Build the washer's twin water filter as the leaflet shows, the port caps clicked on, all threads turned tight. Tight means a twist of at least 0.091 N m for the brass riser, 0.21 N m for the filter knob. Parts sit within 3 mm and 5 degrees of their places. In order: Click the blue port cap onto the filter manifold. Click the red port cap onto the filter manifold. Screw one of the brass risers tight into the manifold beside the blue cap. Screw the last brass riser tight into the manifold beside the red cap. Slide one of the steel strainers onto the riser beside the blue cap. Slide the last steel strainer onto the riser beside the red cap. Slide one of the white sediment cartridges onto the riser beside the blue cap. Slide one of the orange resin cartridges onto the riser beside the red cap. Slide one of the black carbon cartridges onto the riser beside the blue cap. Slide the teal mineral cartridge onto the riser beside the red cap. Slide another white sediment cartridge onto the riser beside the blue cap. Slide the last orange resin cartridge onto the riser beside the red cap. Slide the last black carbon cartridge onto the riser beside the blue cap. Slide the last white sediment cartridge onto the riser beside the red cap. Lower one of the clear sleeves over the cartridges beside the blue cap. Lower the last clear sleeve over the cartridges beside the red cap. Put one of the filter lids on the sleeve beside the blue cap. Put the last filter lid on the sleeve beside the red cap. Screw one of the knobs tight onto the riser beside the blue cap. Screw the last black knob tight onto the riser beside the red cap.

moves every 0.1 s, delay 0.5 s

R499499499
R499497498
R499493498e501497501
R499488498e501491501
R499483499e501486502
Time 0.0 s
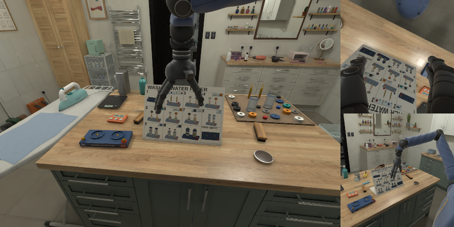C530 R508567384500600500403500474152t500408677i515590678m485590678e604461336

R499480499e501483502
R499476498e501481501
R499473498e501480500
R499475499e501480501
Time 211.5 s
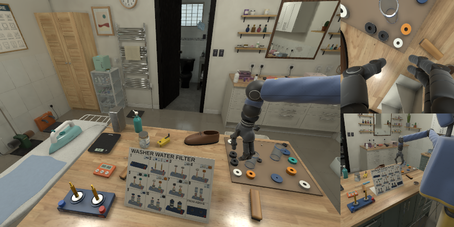C530 R593655402499600499528499404056t500460677i515538678m485538678e661530329

R499503498e503512498
hold
hold
R499500499
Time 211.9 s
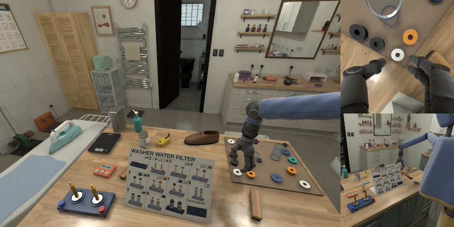C530 R598676403500600499531499405056t500460677i515538678m485539678e660540331

hold
hold
hold
hold
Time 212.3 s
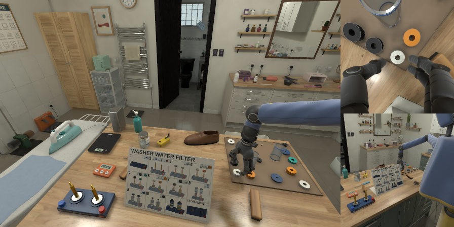C530 R597679403500600500531500405056t500460677i515538678m485539678e661543331

hold
R498497499
hold
hold
R500506499e502515499
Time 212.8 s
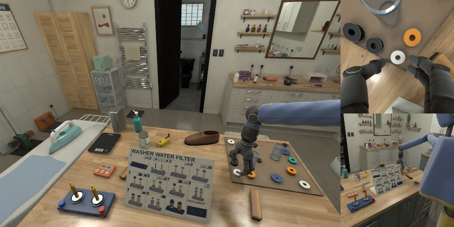C530 R598679403500600500531500405056t500460677i515538678m485539678e661543331

R500514500e502523499
R501518499e500522501
R500515500e501517501
R499512499e499511502
R499510498
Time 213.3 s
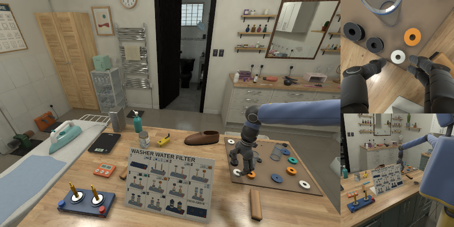C530 R597679403500600500531500405056t500460677i515538678m485539678e661545331

R499504498
R499498499
hold
Rt500505499i500496500m500496500
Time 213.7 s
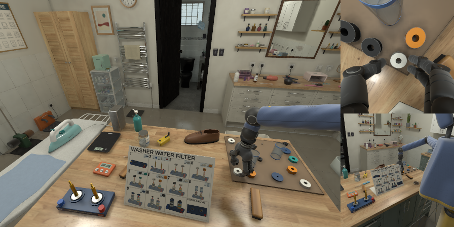C530 R598685403500600500531500405056t500460677i515538678m485539678e661551331

Rt500506499i500495500m500495500
hold
Rt500505500i500495500m500495500
Ri500496500m500495500
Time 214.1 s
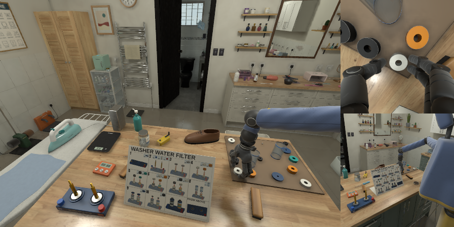C530 R598685403500600500531500405056t500460677i515538678m485539678e661549331

Rt500504500i500496500m500495500
Rt500501500i500496500m500495500
Rt500502500i500499500m500499500
Rt500506499i500497499m500497499
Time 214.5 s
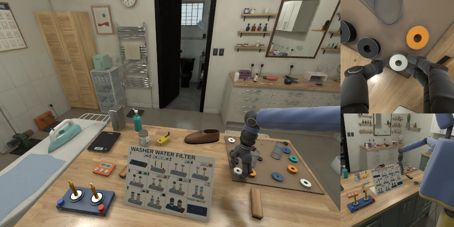C530 R598686403500600500531500405045t500466676i515533678m485533678e661549331

Rt500510497i500495498m500495498
Ri500493498m500493498
Rt500510497i500492498m500492498
Rt500509498
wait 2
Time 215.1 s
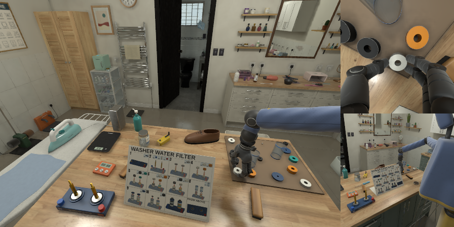C530 R598686403500600500531500405039t500469676i515530678m485530678e661549331

R498488499
R495476499
R484465500
R470459502
R457459504e481483521
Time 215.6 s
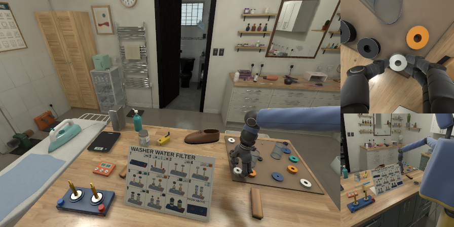C530 R598686403500600500531500405038t500469676i515530678m485530678e661549331

R447461506e474482528
R443465506499499500500e472484529
R443467505e468484530
R443467505e467483529
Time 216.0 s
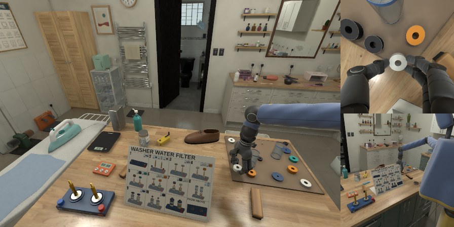C530 R593675403500600500531500405038t500469676i515530678m485530678e660546332

R442467505e464484529
R442467505e462484528
R442467506e462484526
R443468506e461483524
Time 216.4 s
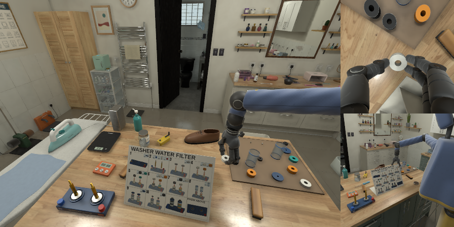C530 R571659406500600500532500405038t500469676i515530678m485530678e648537344

R444470505500499500500e456469521
R443469504e449454517
R442468503e449460515
R441469503e452476515
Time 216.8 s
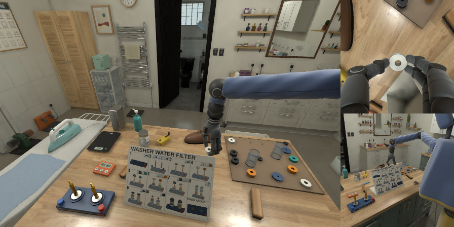C530 R545644409500600500532500405038t500469676i515530678m485530678e631529356

R442472502e454485514
R440474500500499501500e451484512
R439475498e445474507
R437477496e444476505
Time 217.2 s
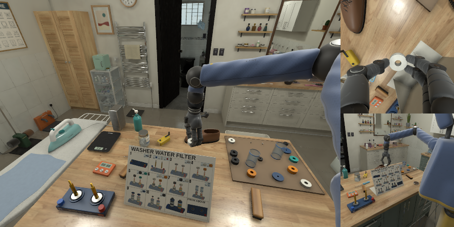C531 R521631411501600500532500405038t500469676i515530678m485530678e609512364

R436479493e446487506
R437483490e447495507
R437486489e448497505
R437491486e446496502
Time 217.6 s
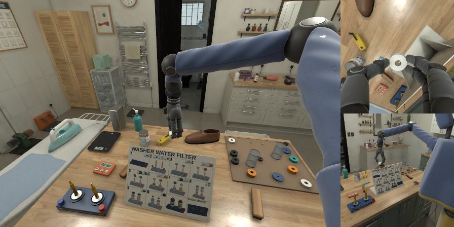C531 R491619412500600500533500406038t500469676i515530678m485530678e586502369

R437494482e442488496
R438498479e443492495
R439503475500499501500e447503497
R442509472
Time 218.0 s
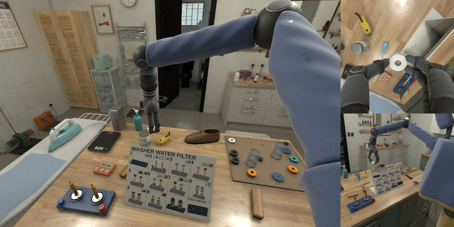C530 R468612409501600500533500406038t500469676i515530678m485530678e562496371

R445514469
R447518467
R448520465
R448521465501499500500e451518493
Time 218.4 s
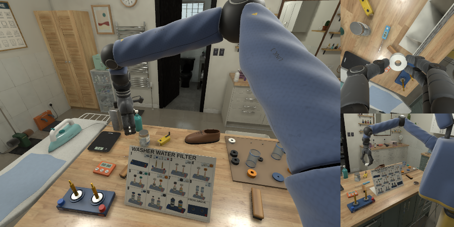C530 R440611401501600500533500406038t500469676i515530678m485530678e537493368

R449522464e450518490
R449524464e452523490
R451526465500500501500e454525489
R456532469e457528489
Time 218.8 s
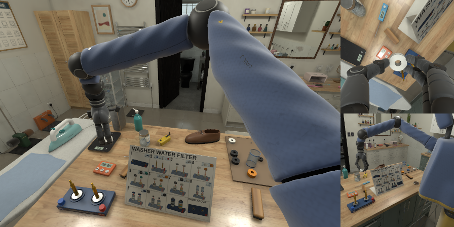C530 R416618388500600499534499406038t500469676i515530678m485530678e516500367

R463536475
R476534483e475535497
R489528490e488530502
R498516496
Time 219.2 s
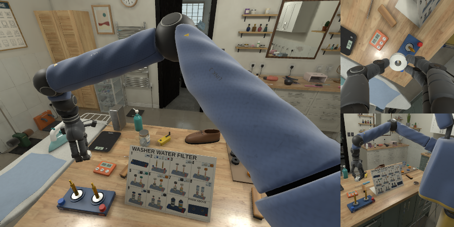C530 R394628373501600500535500406038t500469676i515530678m485530678e495508361

R500505499
hold
hold
hold
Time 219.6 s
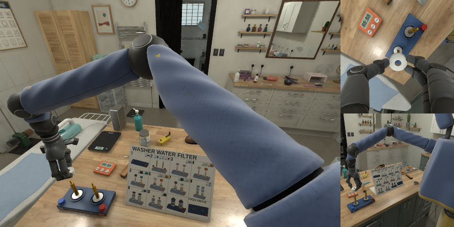C530 R381643363501600500535500406038t500469676i515530678m485530678e483521359

hold
hold
hold
R502499499
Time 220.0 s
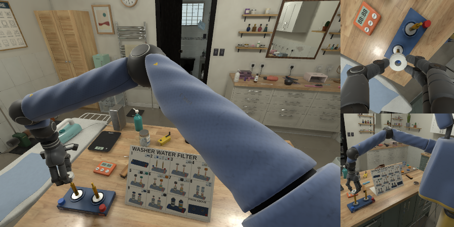C530 R380647363500600500535500406038t500469676i515530678m485530678e482522359

hold
hold
hold
R501508498
R501518498
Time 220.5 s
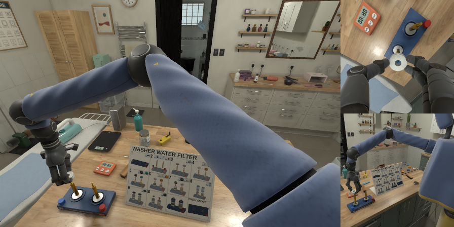C530 R380647363500600500535500406038t500469676i515530678m485530678e483522359

R501523498
R500524499
R500526499
R500527499
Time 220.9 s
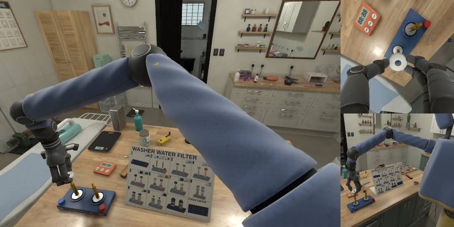C530 R381648363500600500535500406038t500469676i515530678m485530678e483523360

R501527499
R501528499
R501526499
R501523499
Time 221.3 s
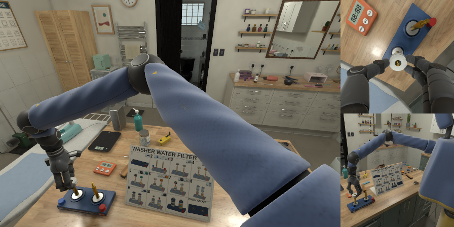C530 R381660363500600500535500406038t500469676i515530678m485530678e481531360

R501516499
R501511499
R501505499
R501501499t500507498i500495499m500495499
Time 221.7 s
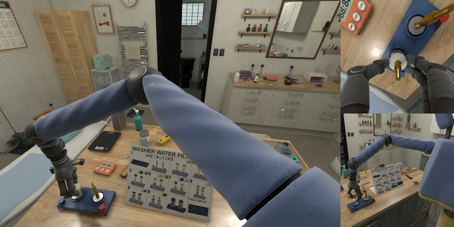C530 R381672363500600500535500406038t500469676i515530678m485530678e479540360

Rt500502500i500498500m500498500
R501498499t500499500i500501500m500501500
Rt500498500i500502500m500502500
Rt500497500i500504500m500504500
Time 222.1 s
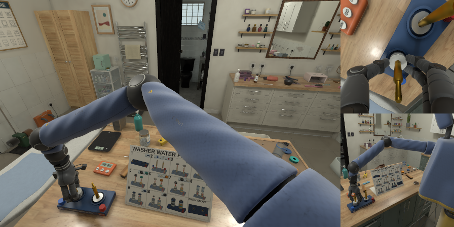C530 R381678363500600500535500406038t500469676i515530678m485530678e479544360

Rt500496500i500505500m500504500
Rt500494500i500506500m500506500
Rm500505500
hold
R500497499
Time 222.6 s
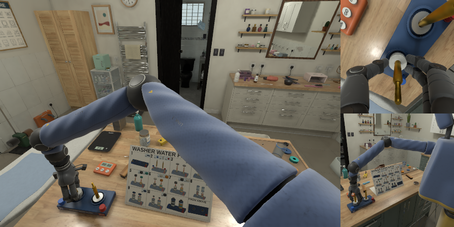C530 R381678363500600500535500406042t500467677i515531678m485531678e479544361

R500486499
R500473499
R501457500
R503444500
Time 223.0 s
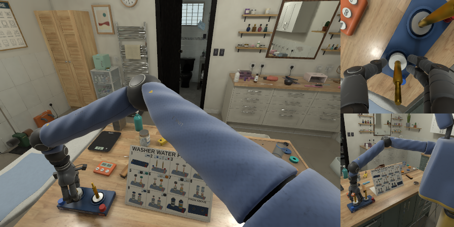C530 R381678363500600500535500406054t500461677i515537678m485537678e479544361

R509437501
R517437503e520458502
R529441508
R539446511
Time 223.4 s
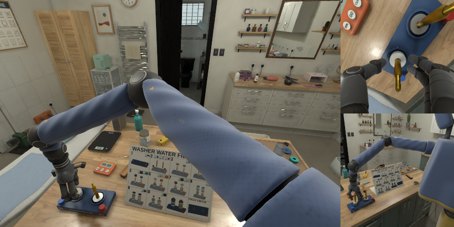C530 R381670363500600500535500406055t500460677i515538678m485538678e481537361

R547453513
R553460515
R557466516e554475510
R559470516e555477508
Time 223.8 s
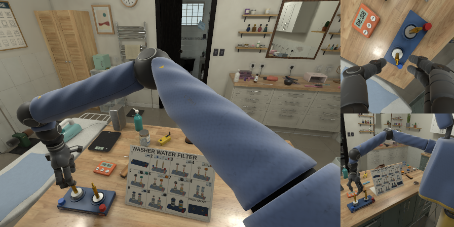C530 R386643364499600501535501406055t500460677i515538678m485538678e492518363

R560474516499501499500e557483507
R561478516e557487505
R562481517e558489503
R563483518e558491501
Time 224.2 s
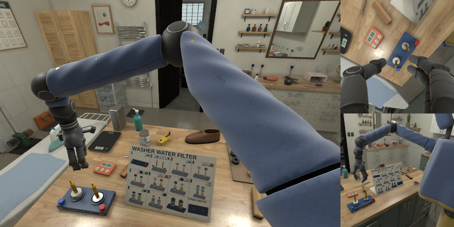C530 R407624371499600501535501406055t500460677i515538678m485538678e515504368

R563485517e557493498
R563487517500501499500e557495496
R563489516e557497494
R563492515e556498492
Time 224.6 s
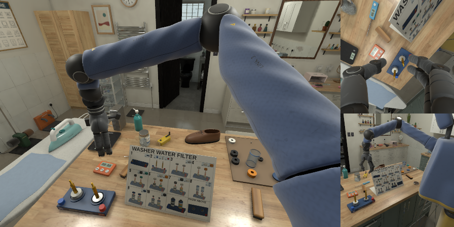C530 R433613378499600500534501406055t500460677i515538678m485538678e542497371

R564494515e556501490
R565495514500501499500e554500486
R565498512e549490480
R564500512e548492479
